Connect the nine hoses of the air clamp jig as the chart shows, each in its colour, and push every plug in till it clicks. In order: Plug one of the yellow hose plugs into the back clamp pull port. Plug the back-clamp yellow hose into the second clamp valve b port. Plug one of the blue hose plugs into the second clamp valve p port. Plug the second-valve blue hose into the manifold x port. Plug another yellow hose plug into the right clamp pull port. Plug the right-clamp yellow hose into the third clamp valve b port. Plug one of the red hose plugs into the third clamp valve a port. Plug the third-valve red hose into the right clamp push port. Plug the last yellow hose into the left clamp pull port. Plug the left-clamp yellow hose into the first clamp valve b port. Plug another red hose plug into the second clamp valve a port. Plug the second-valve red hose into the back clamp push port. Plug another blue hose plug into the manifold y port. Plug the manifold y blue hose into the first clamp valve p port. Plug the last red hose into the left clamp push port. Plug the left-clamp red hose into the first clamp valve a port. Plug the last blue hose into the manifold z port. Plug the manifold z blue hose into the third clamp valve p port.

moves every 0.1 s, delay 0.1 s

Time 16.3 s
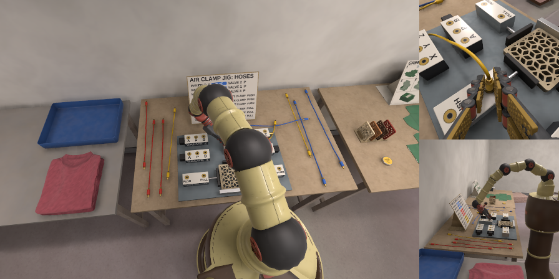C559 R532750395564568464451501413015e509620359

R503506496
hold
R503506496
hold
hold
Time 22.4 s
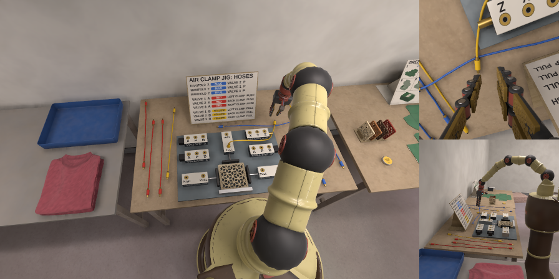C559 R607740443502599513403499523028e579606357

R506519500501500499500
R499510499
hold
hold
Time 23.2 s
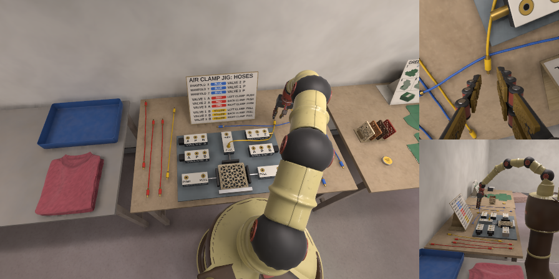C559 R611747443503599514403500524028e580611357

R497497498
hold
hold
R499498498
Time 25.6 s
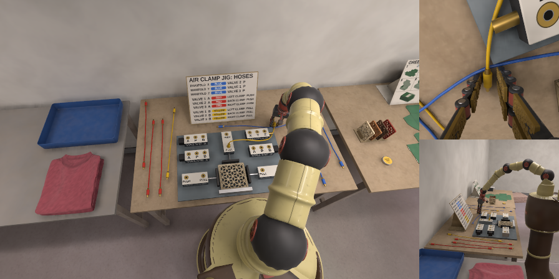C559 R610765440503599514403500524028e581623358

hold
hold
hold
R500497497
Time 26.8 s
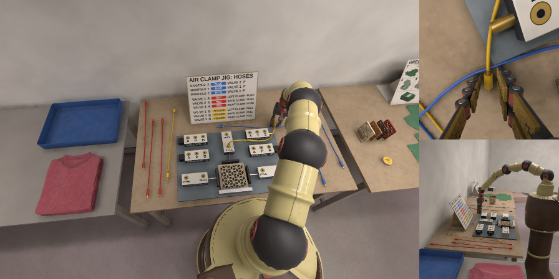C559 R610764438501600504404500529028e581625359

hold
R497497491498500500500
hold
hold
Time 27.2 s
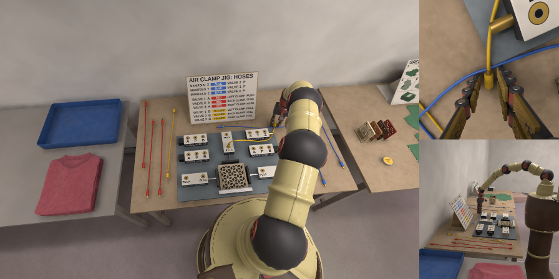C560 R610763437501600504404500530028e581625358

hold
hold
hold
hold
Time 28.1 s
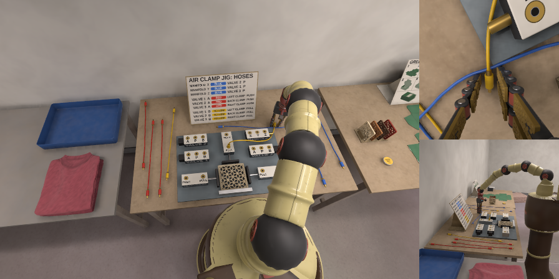C560 R609763436499600498406500533029e581627358

R496498486498498501500
R496498485497499502500
R495498484493500502500
hold
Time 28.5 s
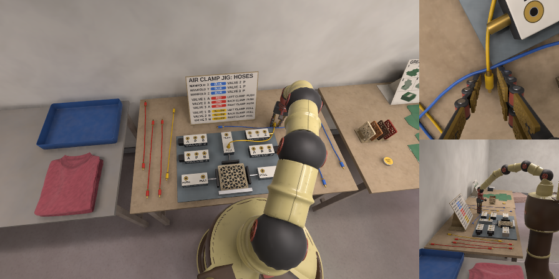C560 R609763436499600499406500534029e581626358

R498502493496499501500
R500501501498499501500
hold
hold
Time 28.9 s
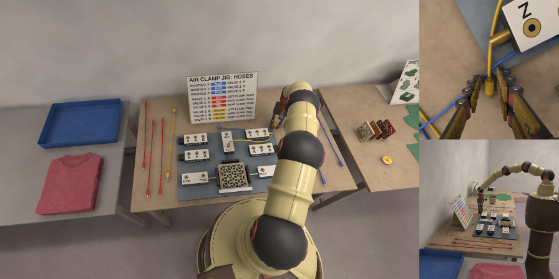C559 R609763435497600493406500533028e582630361

hold
hold
hold
hold
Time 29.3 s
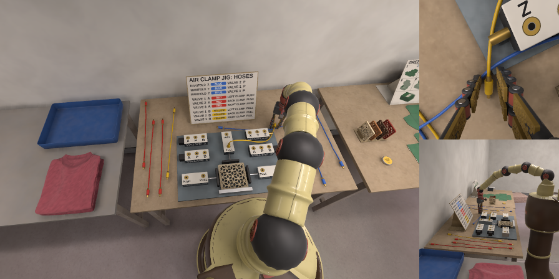C559 R609763435497600492405500533028e582630361

hold
hold
hold
hold
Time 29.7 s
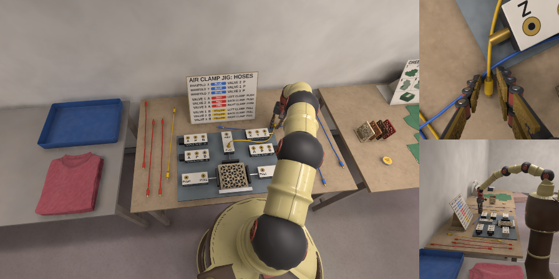C559 R609763435497600492405500533028e582630361

R500499500501500499472
hold
hold
hold
hold
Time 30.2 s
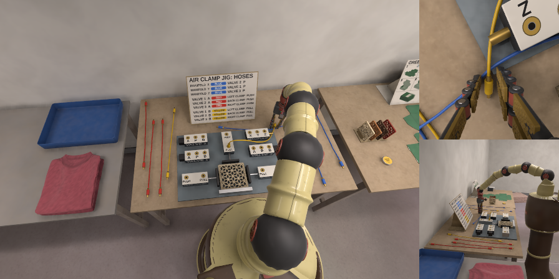C559 R609763435497600492405500532026e582631362

R500499499
hold
hold
hold
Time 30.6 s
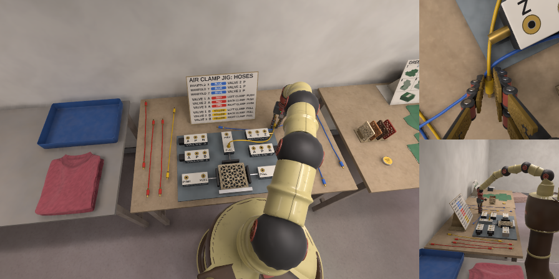C559 R609763435498600493405500533015e582630361

R501491497500501500500
R504482496
R509477494500505500500
R514480491500511500500
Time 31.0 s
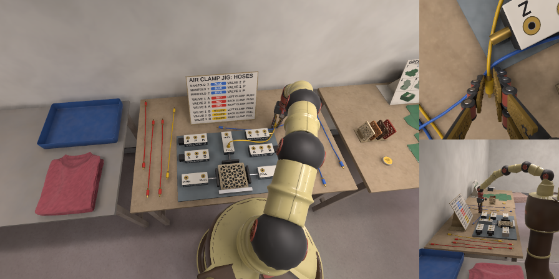C559 R611758434498600493406500535015e583625360

R513480488500516500500
R509477487500518500500
R502474487500517500500
R498474487499514500500
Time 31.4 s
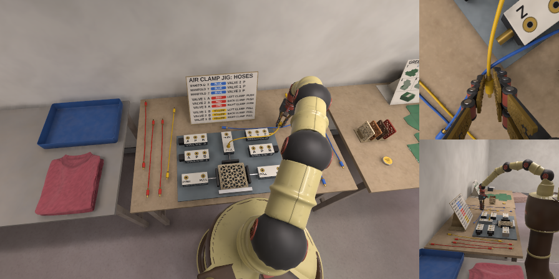C559 R615751430496600494416500554015e585615357

R497481491499509500500
R498491496
hold
hold
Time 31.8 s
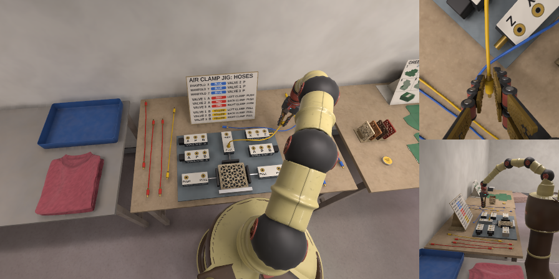C559 R614746428495600494422500563015e585611356

hold
hold
hold
hold
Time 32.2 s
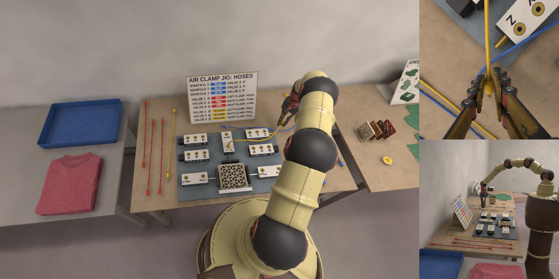C559 R614746427495600494422500563015e585610356

hold
hold
hold
R499495499
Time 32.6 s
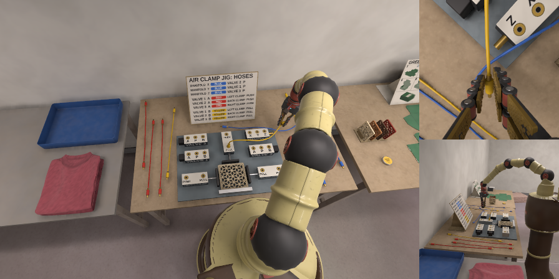C559 R614746428495600494422500563015e585611356

R499483499
R498468498
R492453496500498500500
R483447492500494500500
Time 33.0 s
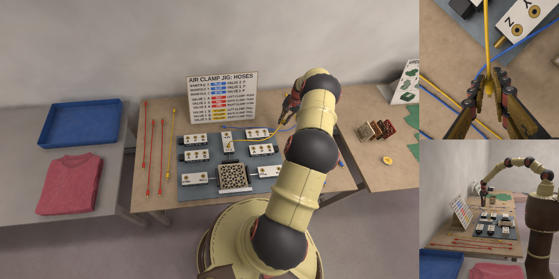C559 R613735427496600495422500562015e583601353

R471451489499489501500
R460460485498484501500
R448472482495477502500
R440479479492471503500
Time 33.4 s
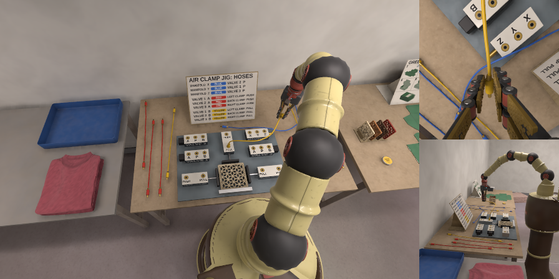C559 R598718423496600492410500543015e574584350

R436485478488469504500
R436486479486468503500
R437486480485468501500
R437486481485468500500
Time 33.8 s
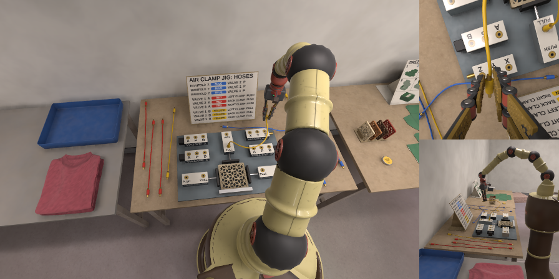C559 R576714415499597476400501505015e559580351

R437485482485468498500
R437487484486468497500
R436491487487469495500
R436497489487469494500
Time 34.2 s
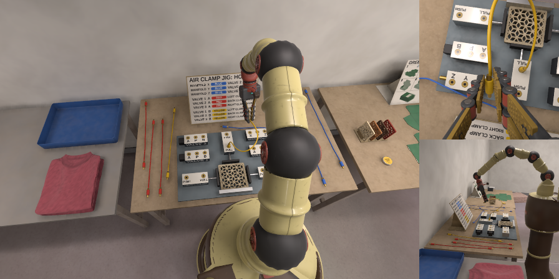C559 R547708409520590461411501455015e539581353

R436505491488469492500
R437511495489468491500
R438518497490469489500
R441525498492470489500
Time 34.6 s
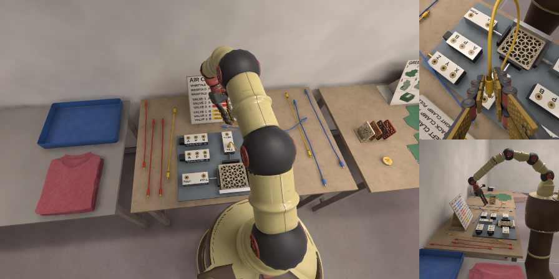C559 R525711407546580461435500424015e514593354

R448536499494474490500
R457544500496480492500
R472547500498488495500
R484544501500494498500
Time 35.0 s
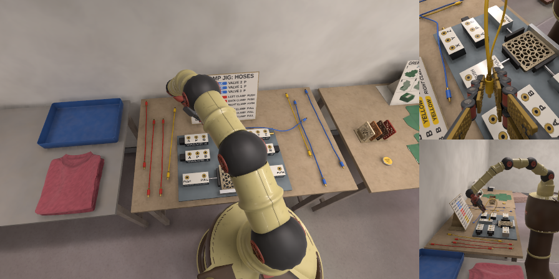C559 R504729408569568474465500406015e496615354

R494534500
R499523500501499501500
R501510500
hold
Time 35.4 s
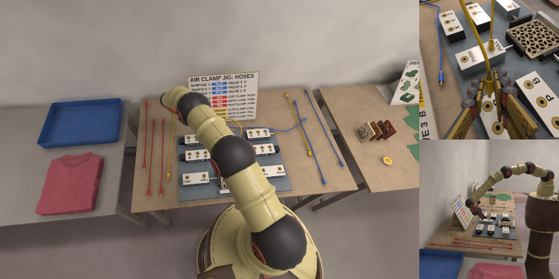C559 R501740408569568476467500406015e493625354

R501499499
hold
R502499499
hold
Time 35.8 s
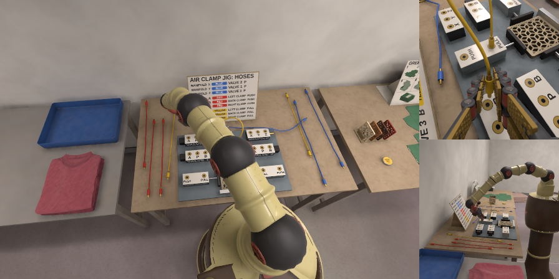C559 R501740408569568476467500406015e493625354

hold
hold
R501500499
R498507502
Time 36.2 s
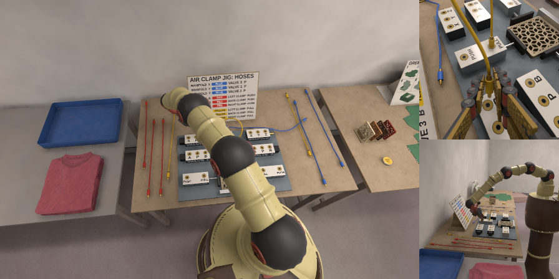C559 R501740408569568476467500406015e493625354

R496515504500500501500
R497518504
R500515502
R501507500
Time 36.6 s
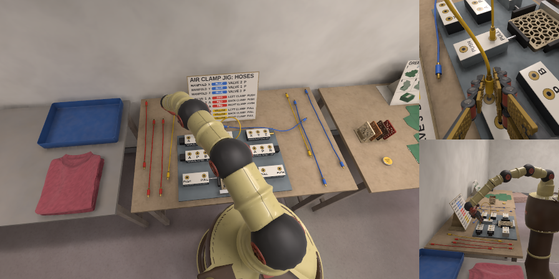C559 R499747410569568475466500406015e493634354

hold
hold
hold
hold
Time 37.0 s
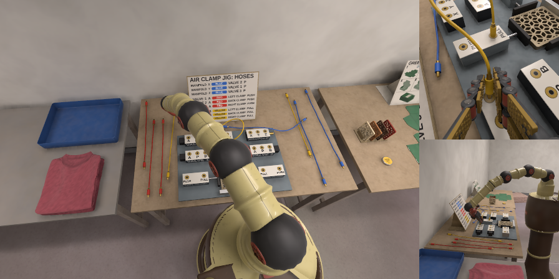C559 R499748411569568476467500406015e492635355

R500501499
R498502500
R494501501
R491501502
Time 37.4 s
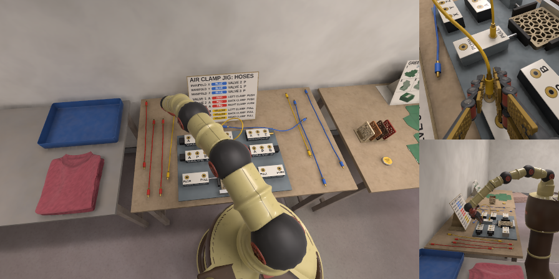C559 R498748411570567475466500406015e491638355

R489501503
R489503502
R493505501
R498507498
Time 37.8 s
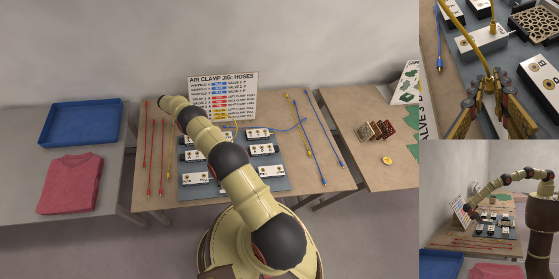C559 R494748413570568475467500406015e490641354

R502507497
R504509496
R505509496
R505508496
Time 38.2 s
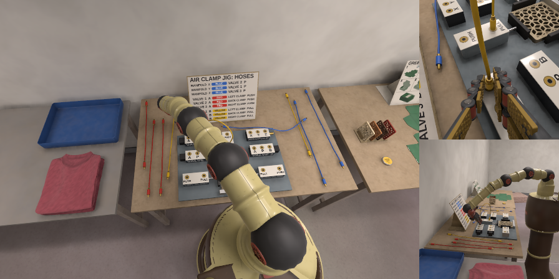C559 R494749413569568476467500406015e490642355

hold
R505508495
hold
hold
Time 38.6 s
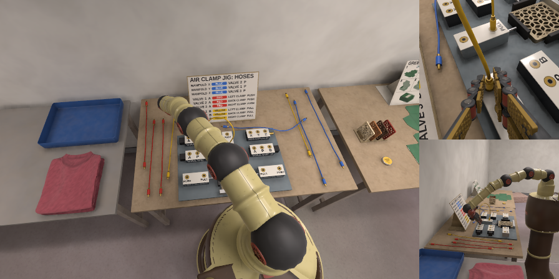C559 R494749413569568476467500406015e490642355

R503502498
R501497499
R501496499
hold
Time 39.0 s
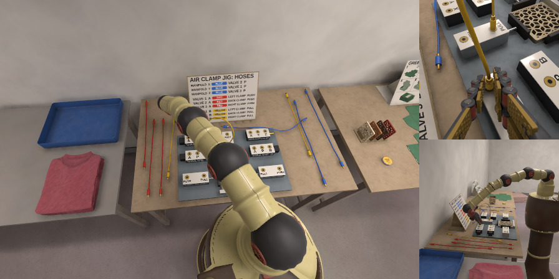C559 R494749412569568475467500406015e491641354

R501496499
hold
hold
R501495500
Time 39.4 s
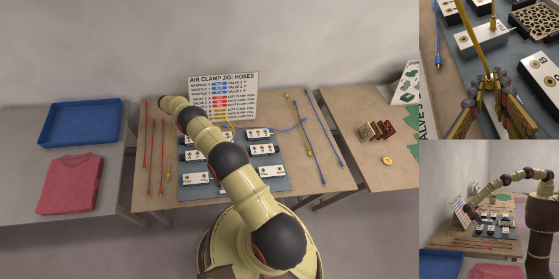C559 R495749412569568476467500406015e491640354

R501494500
hold
hold
hold
R502497498500500500500
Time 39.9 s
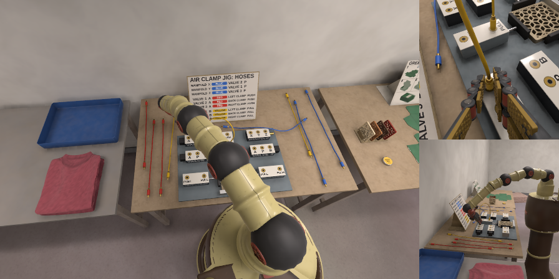C559 R495749412568569475467499406015e491640354

hold
hold
hold
R502498498500500500500
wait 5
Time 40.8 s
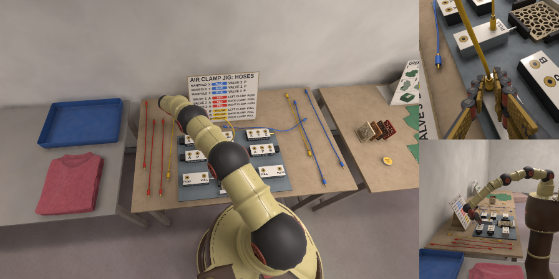C559 R495749412568569476467500406015e491640354

hold
hold
R502498498500500500514
R502498498500500500513
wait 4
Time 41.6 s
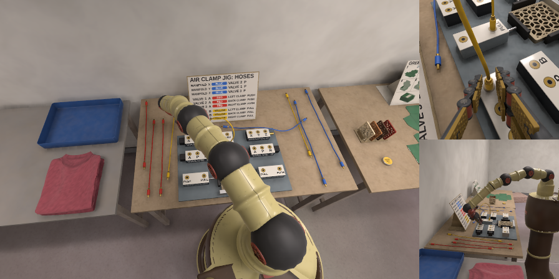C559 R495749412568569475467499406028e491640354

R500497500
R493487502
R484475505501499499500
R475460509
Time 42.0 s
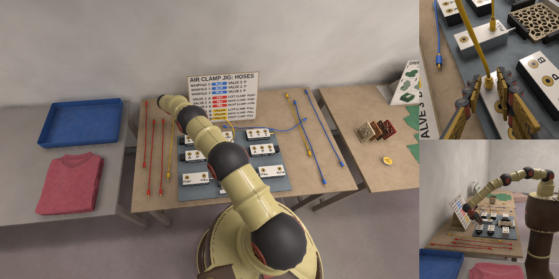C559 R491745413569569476467500406028e489639353

R472453509500500500500
R477451507500500502500
R487454504501499504500
R502457505502499506500
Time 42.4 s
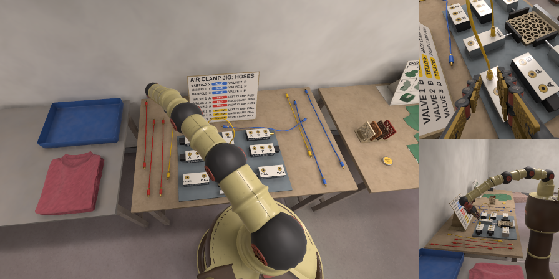C559 R482724417567571478468500405028e487630352

R515461508502498509500
R529467511503497512500
R538470513504497515500
R546473515505497517500
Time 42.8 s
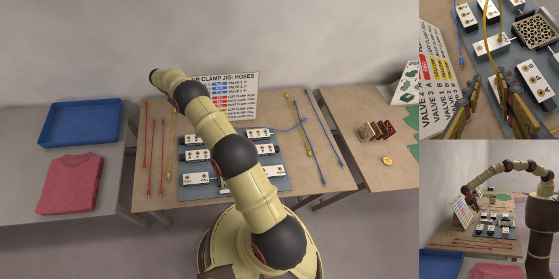C559 R491713421556581484472500404028e497603352

R551474517505496519500
R554477518505495520500
R555481519504495520500
R553488518504496518500
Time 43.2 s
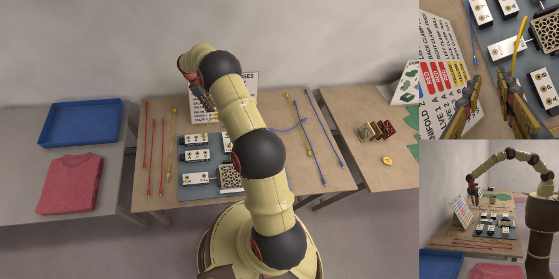C559 R512704429532594493478500402028e517581350

R548497516503496516500
R539509512503496514500
R530519510503497513500
R520532505502497514500
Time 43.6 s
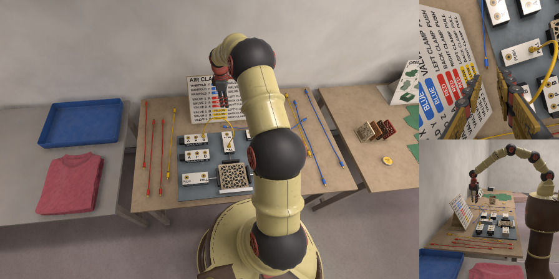C559 R528708435511599498484500401028e532577351

R510544502502496516500
R503553500502496516500
R500557499502497513500
R499555498502498509500
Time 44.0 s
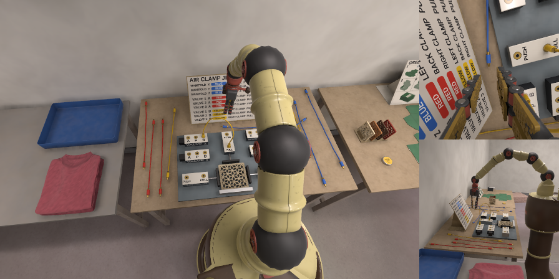C559 R531729437490600500489499401028e541590357

R498549497502499505500
R498537498
R498526497
R498515498
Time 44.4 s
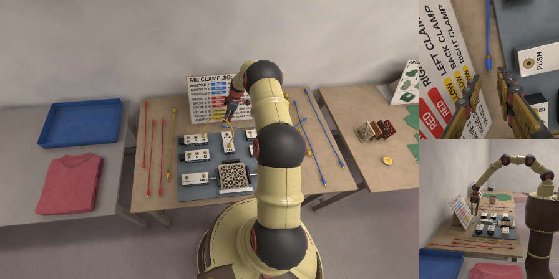C559 R531746436486599501490500401028e543602361

hold
hold
Re498503509
hold
